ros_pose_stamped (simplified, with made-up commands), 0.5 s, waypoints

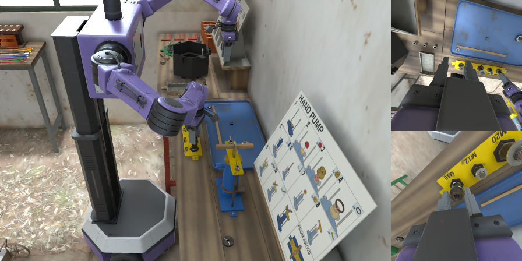R 351 -149 71, 0 0 -100, 37 93 0, 34. L 486 187 270, 0 0 -100, 9 -100 0, 36. Base. Camera 339 -1198 931, 1 79 -62, 100 0 2
right_pose: {position: {x: 0.3508, y: -0.1494, z: 0.0711}, orientation: {x: -0.188, y: -0.982, z: 0.001, w: 0.001}}
right_gripper: {position: 0.0339}
left_pose: {position: {x: 0.4855, y: 0.1867, z: 0.2699}, orientation: {x: 0.999, y: 0.046, z: 0.000, w: 0.002}}
left_gripper: {position: 0.0365}
base: {forward: 0.0000, left: 0.0000, turn_left: 0.000}

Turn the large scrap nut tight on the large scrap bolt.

right_pose: {position: {x: 0.3507, y: -0.1494, z: 0.0711}, orientation: {x: 0.450, y: -0.893, z: 0.000, w: 0.000}}
left_pose: {position: {x: 0.4858, y: 0.1865, z: 0.2701}, orientation: {x: 0.999, y: 0.045, z: 0.001, w: 0.001}}
base: {forward: 0.0001, left: 0.0000, turn_left: 0.000}
